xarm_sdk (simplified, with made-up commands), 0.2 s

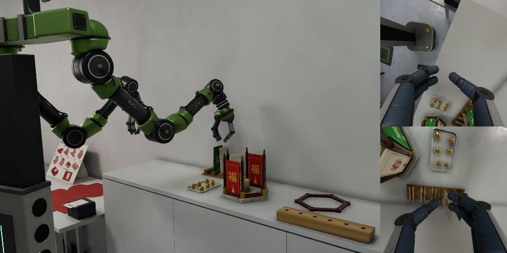R 617 -509 215, 9 17 -98, 6 98 18, 16, tips 0 -17 145, 12 16 146, -12 16 147. L 523 -91 249, -9 2 -100, 100 1 -9, 19, tips 0 19 145, 12 -18 147, -12 -18 146. Base. Camera -938 -1103 509, 89 43 -14, 43 -90 -3
right.set_servo_cartesian([617.4, -509.2, 214.8, 169.6, 4.4, 175.9])
right.set_gripper_position(105)
right.move_thumb(0.0, -17.1, 145.5)
right.move_index(11.5, 15.8, 146.5)
right.move_middle(-11.5, 15.6, 146.8)
left.set_servo_cartesian([522.6, -91.0, 248.9, -174.6, -1.3, 90.5])
left.set_gripper_position(130)
left.move_thumb(0.0, 18.8, 145.3)
left.move_index(11.5, -17.5, 146.8)
left.move_middle(-11.5, -17.6, 146.3)
base.move(0.0, 0.0, 0.0)

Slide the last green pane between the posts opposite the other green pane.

right.set_servo_cartesian([683.4, -464.5, 201.1, 178.0, 5.9, 165.7])
right.set_gripper_position(108)
right.move_thumb(0.0, -17.2, 145.4)
right.move_index(11.5, 16.1, 146.6)
right.move_middle(-11.5, 15.9, 146.9)
left.set_servo_cartesian([522.5, -91.5, 248.8, -174.6, -1.3, 90.5])
left.set_gripper_position(131)
left.move_thumb(0.0, 18.9, 145.1)
left.move_index(11.5, -17.6, 146.2)
left.move_middle(-11.5, -17.7, 146.3)
base.move(0.0, 0.2, 0.0)
